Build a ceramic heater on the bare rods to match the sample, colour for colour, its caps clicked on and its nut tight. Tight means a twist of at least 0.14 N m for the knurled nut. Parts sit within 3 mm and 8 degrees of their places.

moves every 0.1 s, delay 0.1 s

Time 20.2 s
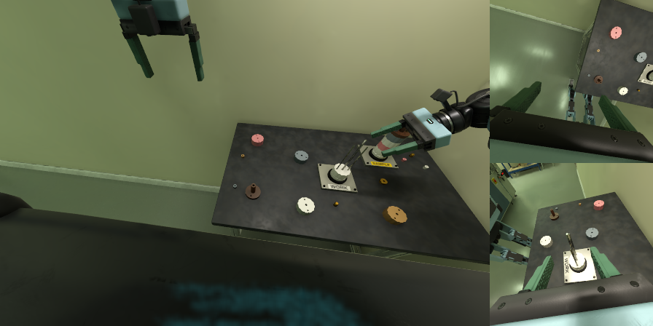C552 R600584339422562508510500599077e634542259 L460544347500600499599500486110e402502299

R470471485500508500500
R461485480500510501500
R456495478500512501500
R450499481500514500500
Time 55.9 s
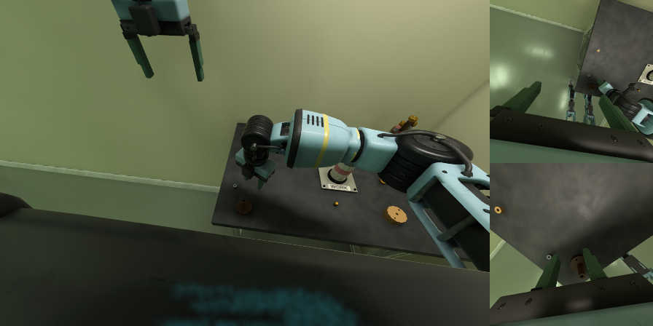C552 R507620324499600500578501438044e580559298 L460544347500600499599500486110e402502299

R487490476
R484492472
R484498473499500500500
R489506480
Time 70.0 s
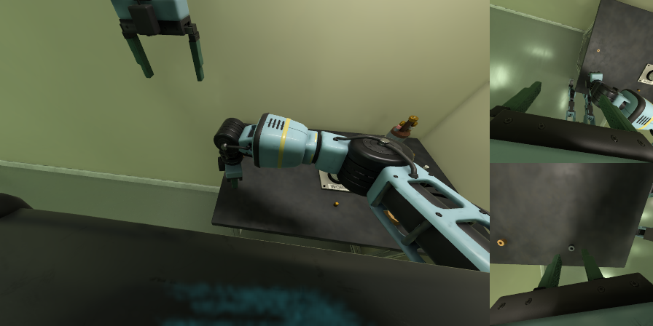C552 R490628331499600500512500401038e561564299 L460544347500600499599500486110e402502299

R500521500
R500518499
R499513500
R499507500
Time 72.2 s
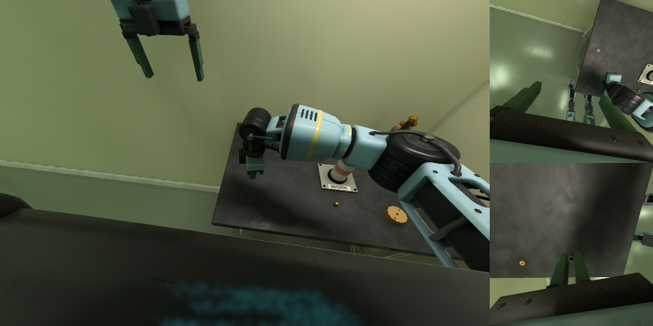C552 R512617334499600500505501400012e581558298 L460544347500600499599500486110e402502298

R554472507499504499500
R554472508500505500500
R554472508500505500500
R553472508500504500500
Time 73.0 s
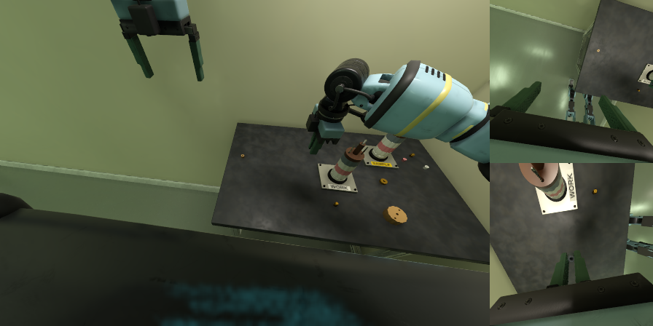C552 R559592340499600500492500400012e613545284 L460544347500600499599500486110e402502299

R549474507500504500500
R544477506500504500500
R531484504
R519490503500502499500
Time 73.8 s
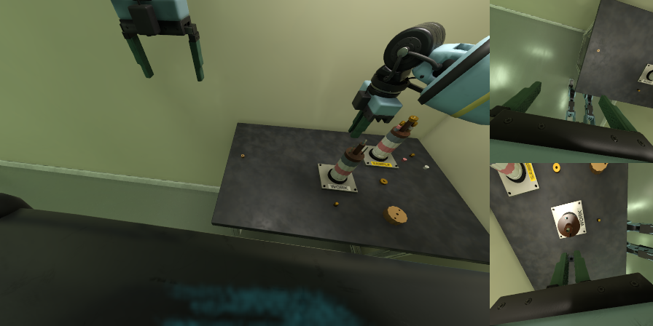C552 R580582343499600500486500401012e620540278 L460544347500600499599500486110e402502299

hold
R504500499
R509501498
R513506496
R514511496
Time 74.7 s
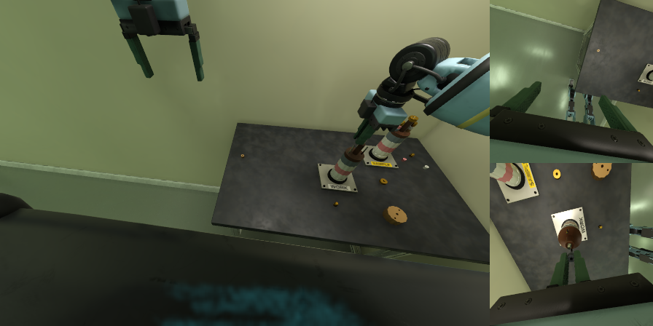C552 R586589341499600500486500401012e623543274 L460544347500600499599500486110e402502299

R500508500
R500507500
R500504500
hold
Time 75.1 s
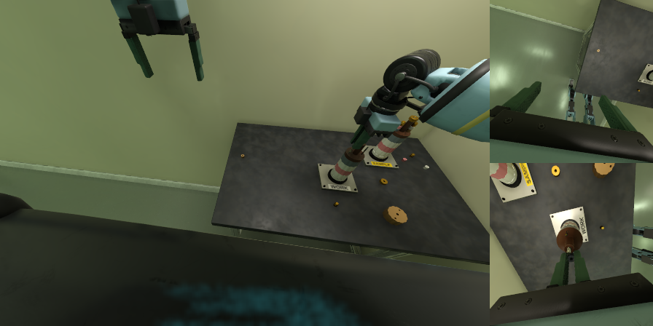C552 R586592341499600500486500401012e624544274 L460544347500600499599500486110e402502298

hold
R500504500
R500509500
R500512500
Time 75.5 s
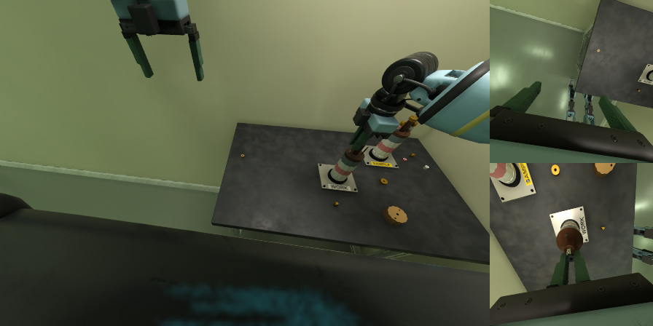C552 R586594341499600500486500401012e624545274 L460544347500600499599500486110e402502298

R500512500
R500511500
R500510500500500500510
R500506500
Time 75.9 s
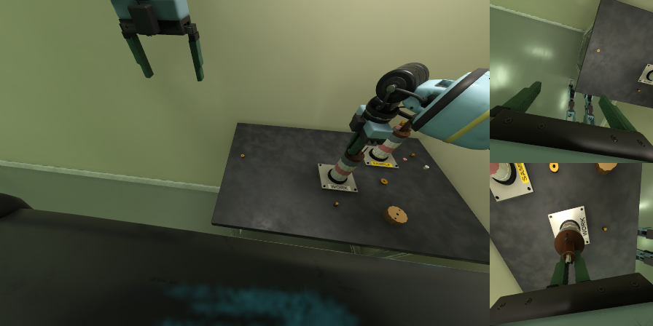C552 R586599341499600500486500401020e624547274 L460544347500600499599500486110e402502298

hold
hold
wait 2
R500493500
R500484500
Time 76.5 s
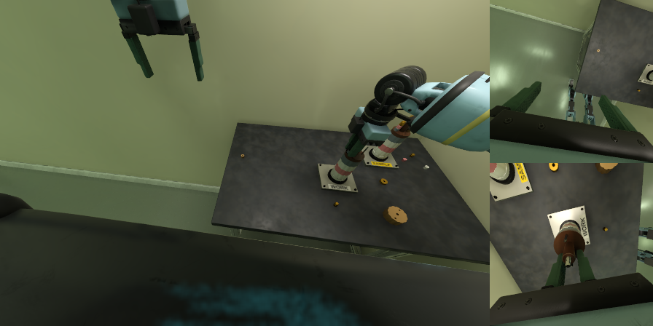C552 R586598341499600500486500401022e624547274 L460544347500600499599500486110e402502298

R500471500
R499463500500500500516
R496467501500498500500
R492478503500494499500
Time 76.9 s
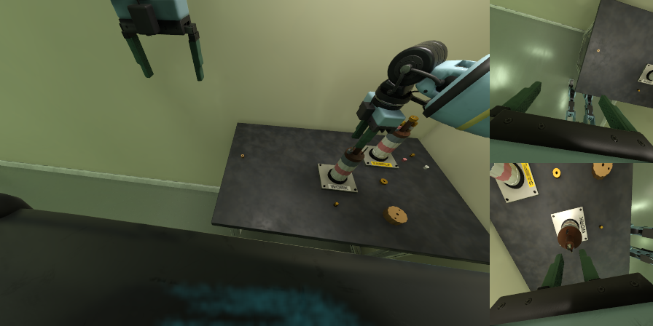C552 R586586341499600501486501401037e623543274 L460543347500600499599500486110e402502298

R483494506500488498500
R474506508500482497500
R464515511500475495500
R458518513501470495500
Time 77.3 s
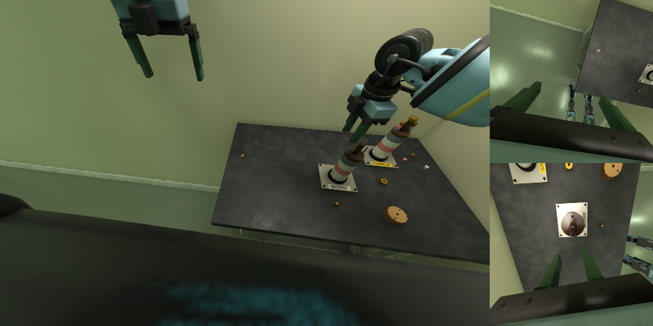C552 R575586345504600501514500401038e616541281 L460544347500600499599500486110e402502298

R454520514502468495500
R452521516503467495500
R451521516503466495500e465503521
R451520516503467496500
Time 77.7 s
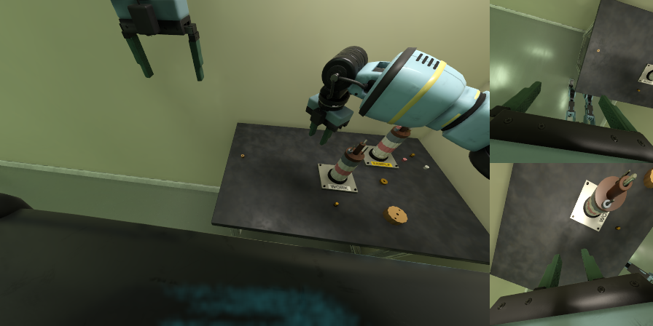C552 R554595352510599508559500420038e602543291 L460544347500600499599500486110e402502298

R451520516505466496500
R451522516505466497500
R450521517505466498500
R450521516506467498500
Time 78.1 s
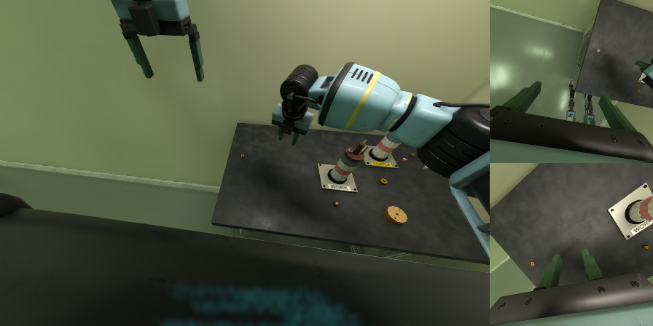C552 R535603358509598517589500454038e590546297 L460544347500600499599500486110e402502299

R450520516506467499500
R449520516506466500500
R450521515506467501500
R452521514506469501500
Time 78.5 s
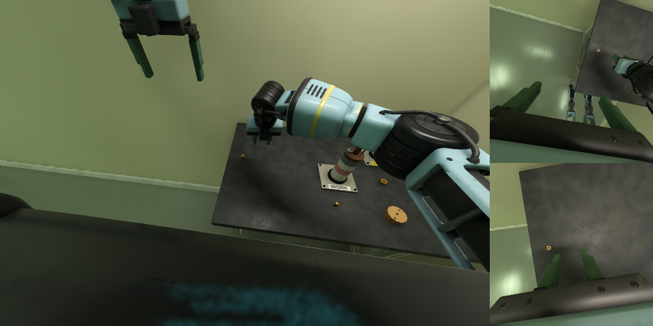C552 R510613366497596528600501509038e571553301 L460544347500600499599500486110e402502299

R461523512505475501500
R472525509504482502500
R485523505502490502500
R495518502501496501500
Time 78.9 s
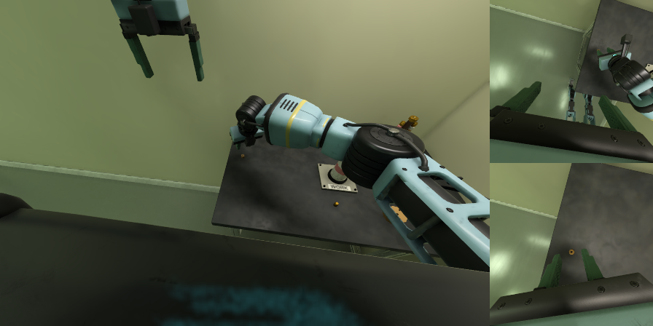C552 R497623369487594531593501537038e560559300 L460544347500600499599500486110e402502299

R500510501
hold
hold
R500506500
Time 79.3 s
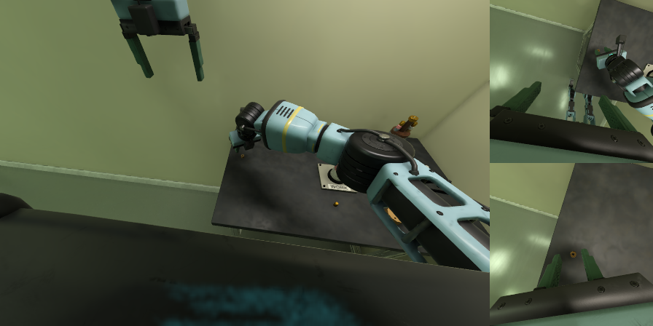C552 R497626369487594532593501537038e560561300 L460544347500600499599500486110e402502299

R500514500
R500519500
R501520500
R501517500
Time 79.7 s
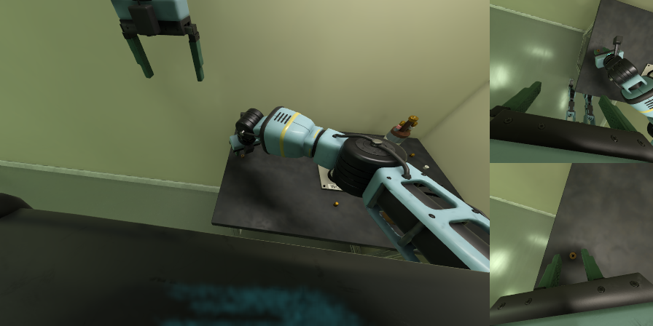C552 R497633370487594532593501537038e558565299 L460544347500600499599500486110e402502299

R500514499
R500507500
hold
R500500500
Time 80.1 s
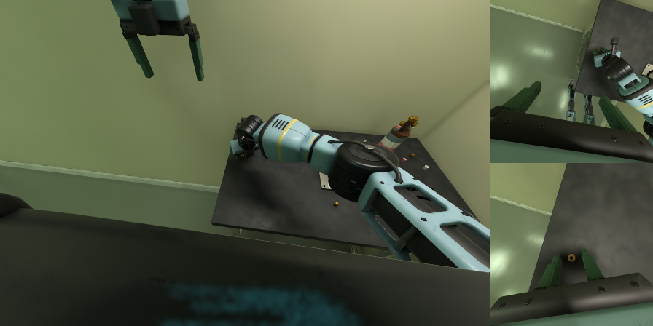C552 R497637369487594532593501537038e557567298 L460544347500600499599500486110e402502299

R500501500500500500462
hold
hold
hold
hold
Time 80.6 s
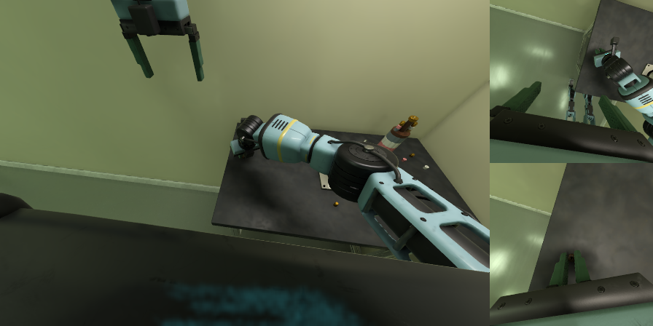C552 R497637369487594532593501537012e557567298 L460544347500600499599500486110e402502299

hold
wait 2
R500493500
R500484500
R502470499500498500500
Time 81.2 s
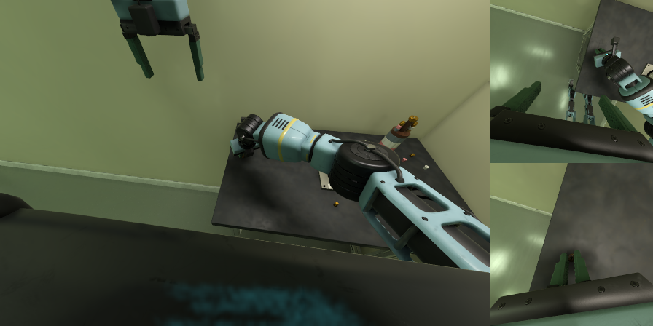C552 R497635369487594532593501537012e557566298 L460544347500600499599500486110e402502298

R505459498500495500500
R507449498500492500500
R509444497499490500500
R511442495499488500500
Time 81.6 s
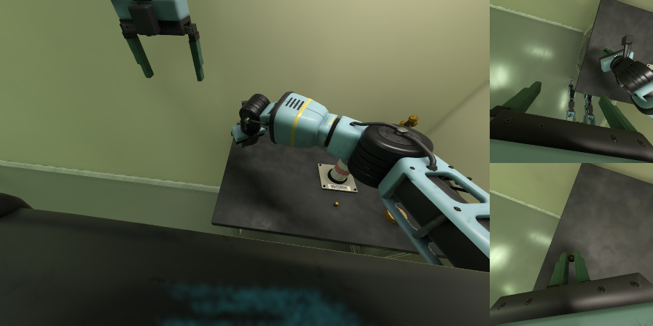C552 R499616369484594531589500545012e564557300 L460544347500600499599500486110e402502299

R514443494499487500500
R521446492500486500500
R529451490500485500500
R538460486499484500500
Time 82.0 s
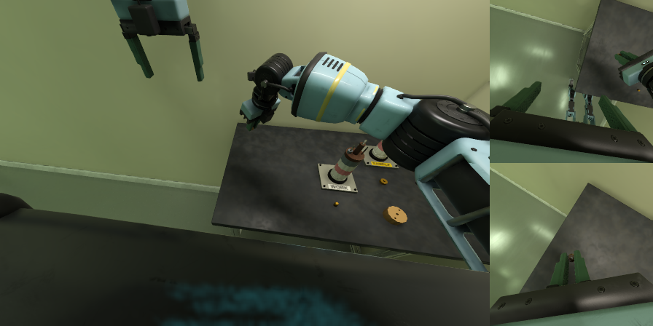C552 R509589365477594527577500564012e580543300 L460544347500600499599500486110e402502299

R546469483499484500500
R552479482499485500500
R555486481500485500500e548495478
R555493480500486500500
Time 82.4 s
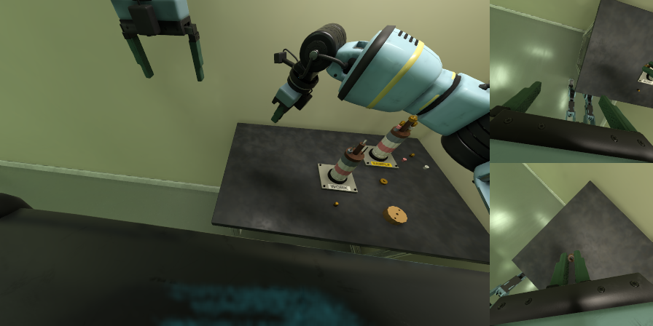C552 R530579357472594521560500580012e600540292 L460544347500600499599500486110e402502299

R557497480499487500500
R557501480498487500500
R557501480499487500500
R557501480500488500500
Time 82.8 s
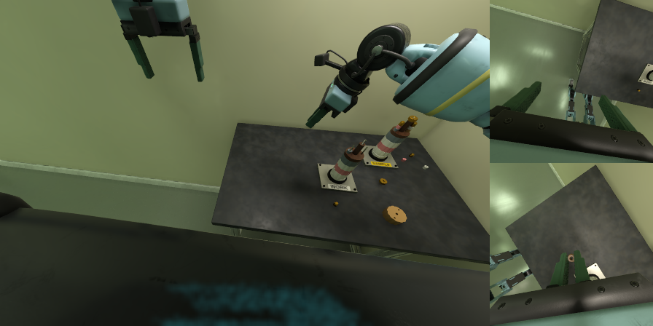C552 R555578348468594515543500590012e618542280 L460544347500600499599500486110e402502299

R556502480500488500500
R556502480499488500500
R555504480499488500500
R550505482500489500500
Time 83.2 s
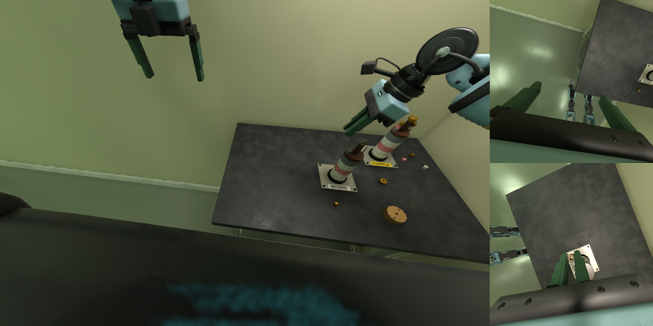C552 R579579340466594509526500597012e630544266 L460544347500600499599500486110e402502299

R542505485500490500500
R530504490500493499500
R518504494499496499500
R508502497
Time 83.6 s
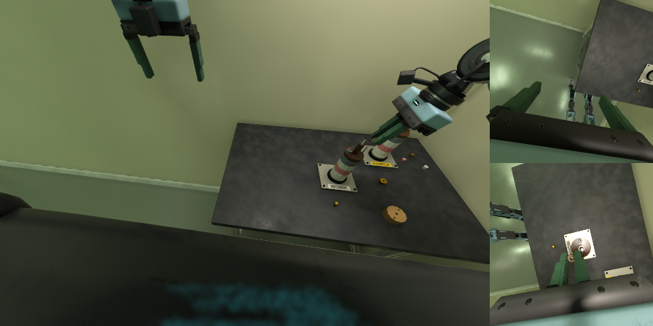C552 R593581335466594505515500599012e634545260 L460544347500600499599500486110e402502299

R502501499500499500500
hold
hold
R501500504
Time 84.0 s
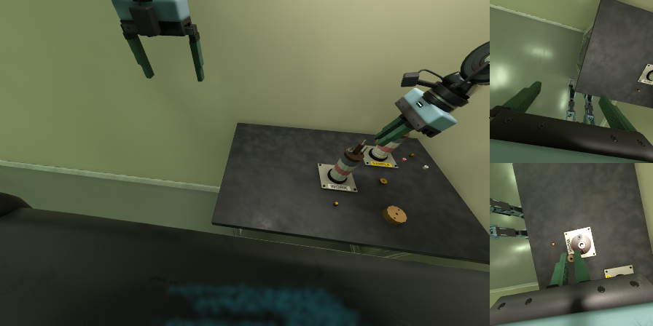C552 R594581334466594505514500599012e634545259 L460544347500600499599500486110e402502299

R502501509
R503505514e495498510
R503510515
R502516510
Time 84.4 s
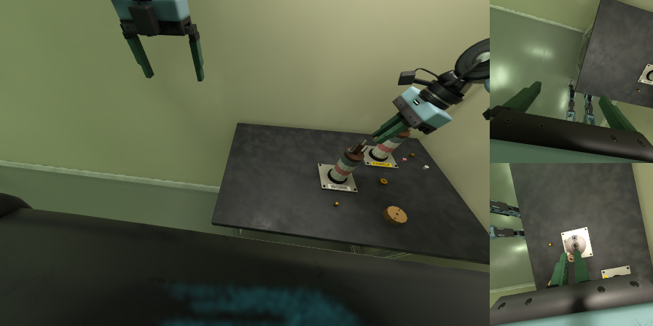C552 R595582338466594505514500599012e633544261 L460544347500600499599500486110e402502298

R501518504
R501517500
R501512499
R500509500
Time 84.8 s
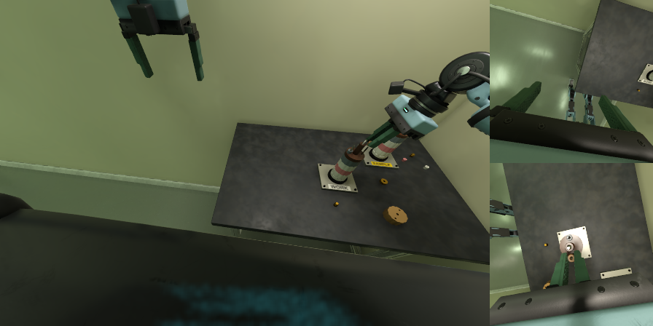C552 R595589340466594505514500599012e632547263 L460543347500600499599500486110e402502298

R500507500
R500504500
hold
hold
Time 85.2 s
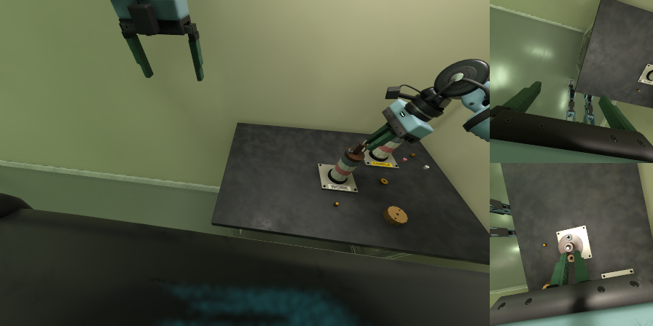C552 R595591340466594505514500599012e632548262 L460543347500600499599500486110e402502298

hold
R500504500
R500508500
R500511500
R500512500
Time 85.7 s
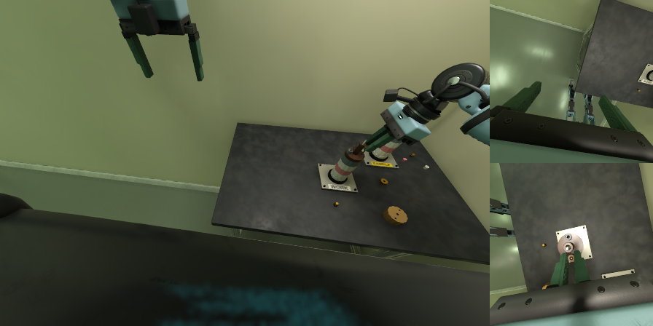C552 R595594340466594505514500599012e632549262 L460544347500600499599500486110e402502298

R500512500
R500510500500500500510
hold
R500502500
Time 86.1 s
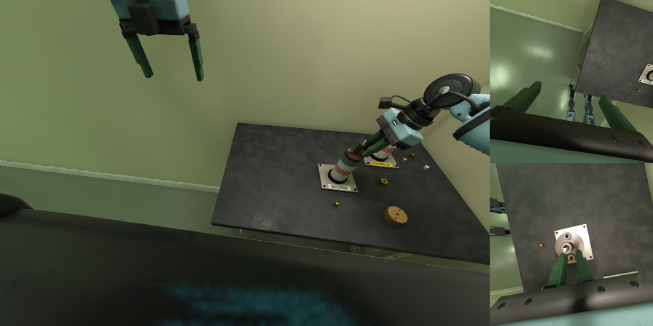C552 R595598340466594505514500599022e632551262 L460544347500600499599500486110e402502298

hold
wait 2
R500494500
R500487500
R500474500
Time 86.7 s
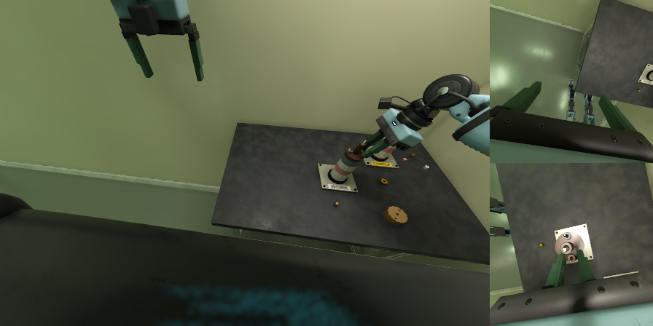C552 R595597340466594505514500599022e632550262 L460544347500600499599500486110e402502298

R500465500
R499460500
R500462500
R500471501
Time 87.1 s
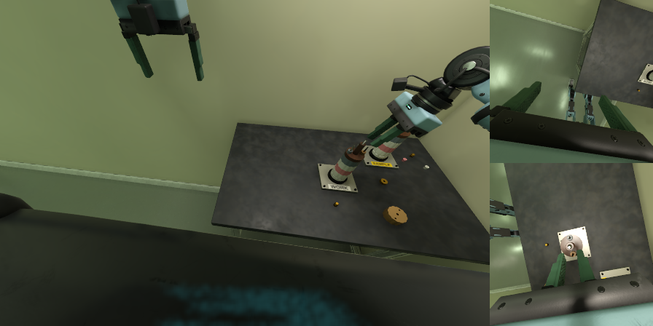C552 R595582340466594505514500599022e632544263 L460543347500600499599500486110e402502298

R500482501e498490502
R500492500
R500497500
hold
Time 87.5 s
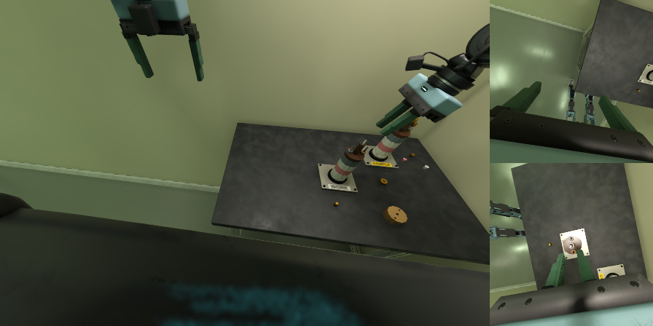C552 R595575340466594505514500599022e631542264 L460544347500600499599500486110e402502298

hold
hold
B502496500
B505490500
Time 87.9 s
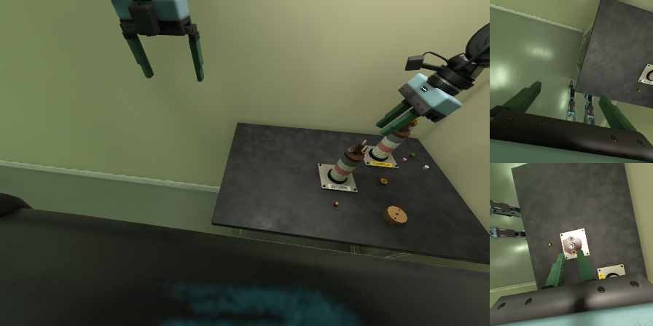C552 R595575340466594505514500599022e632542265 L460544347500600499599500486110e402502299

B509484500
B513478501
B516473501
B518469501
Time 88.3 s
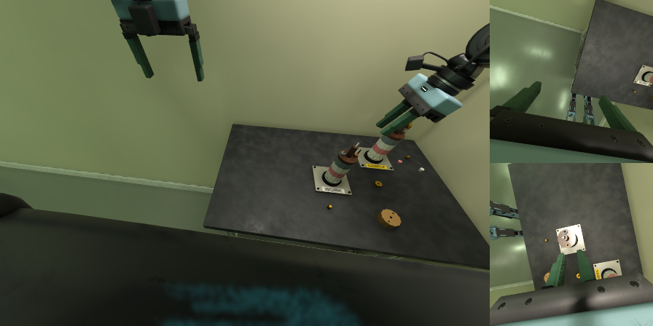C552 R595575340466594505514500599022e631542264 L460544347500600499599500486110e402502299

B519467501
B519466501
B519467501
B518468501
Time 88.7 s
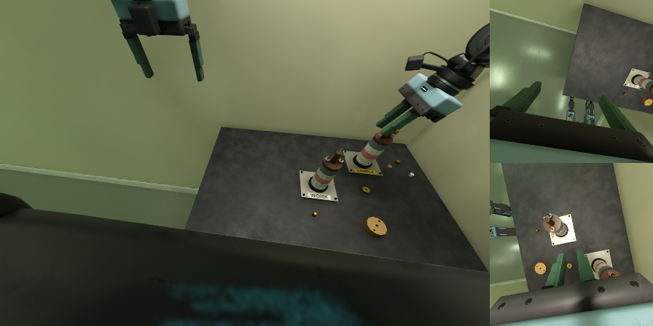C552 R595575340466594505514500599022e631542264 L460544347500600499599500486110e402502299

B516472501
B514476501
B511481501
B507487500
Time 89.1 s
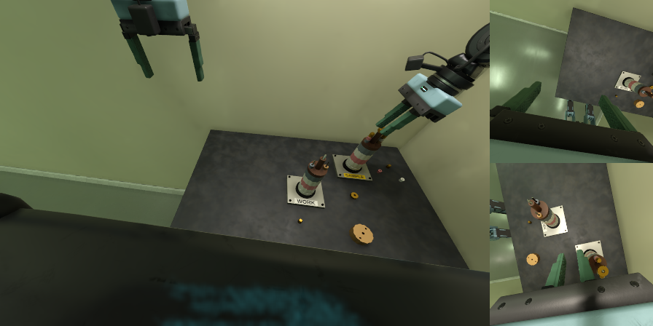C552 R595575340466594505514500599022e629542264 L460544347499600499599500486110e400502298

hold
hold
hold
hold
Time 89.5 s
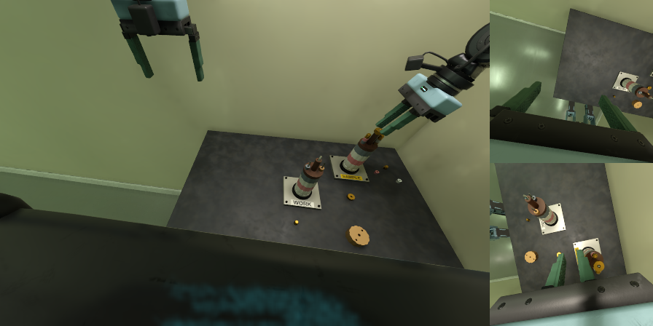C552 R595575340466594505514500599022e631542265 L460544347500600499599500486110e402502299

hold
hold
hold
hold
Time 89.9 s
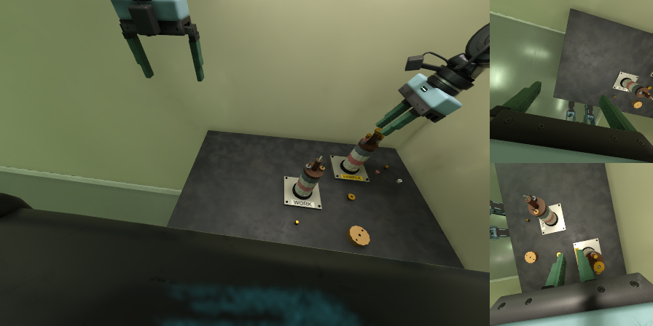C552 R595575340466594505514500599022e631542264 L460544347500600499599500486110e402502298

hold
hold
R505502498500501499516
R511504496500503498500
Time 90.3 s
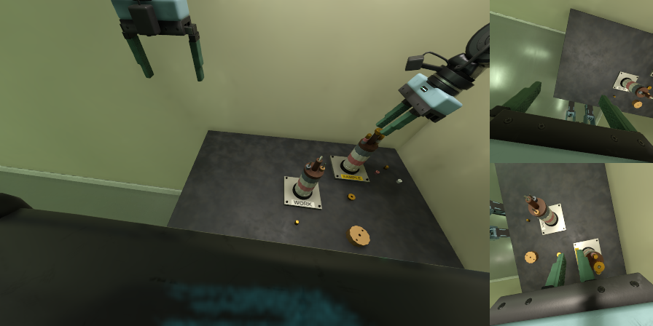C552 R596575340466594505515500599023e631542264 L460544347500600499599500486110e402502298

R520508493499505497500
R529513491499508495500
R538521491498511493500
R543528494498513492500
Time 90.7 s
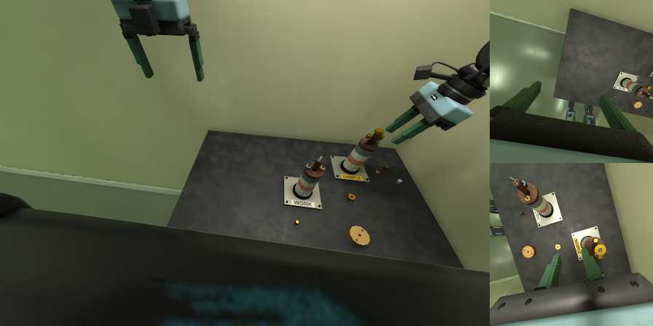C552 R608581337474596507526500597038e635543258 L460544347500600499599500486110e402502299

R542536499497514491500
R538540505496514491500
R532544511496514491500
R527546516497513492500
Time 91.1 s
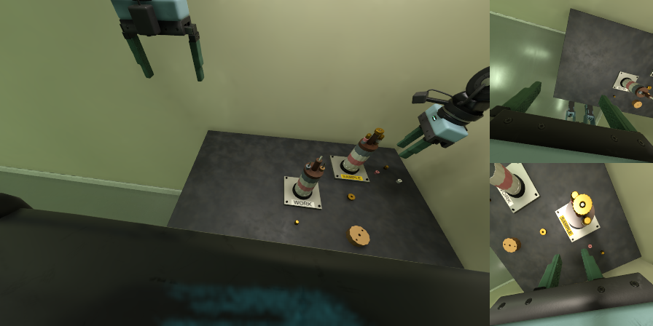C552 R625598338488599506546501589038e635548258 L460544347500600499599500486110e402502299

R523547518496512492500
R521546518496511493500
R515542515497509495500
R510538510498506496500
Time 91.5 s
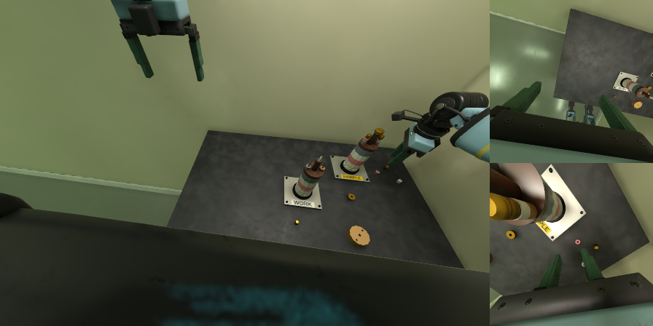C552 R633616344497600501559501581038e629553266 L460544347500600499599500486110e402502298

R505527505
R501517502
R500508501
hold
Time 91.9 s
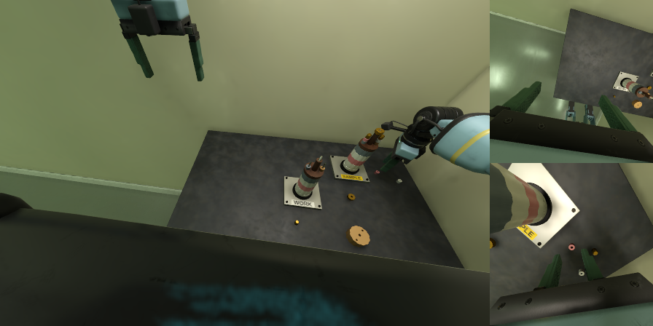C552 R635627346499600500562501579038e624558271 L460544347500600499599500486110e402502299

hold
R500507500500501500500
R500514500
R500519501
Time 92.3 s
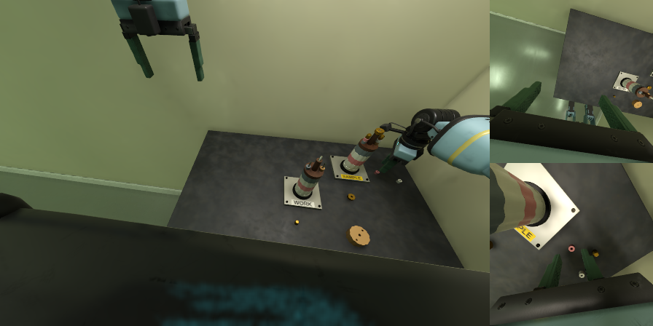C552 R635630346499600500562501578038e623560272 L460544347500600499599500486110e402502299

R500519501501500499500
R500517500
R500513500
R500508500
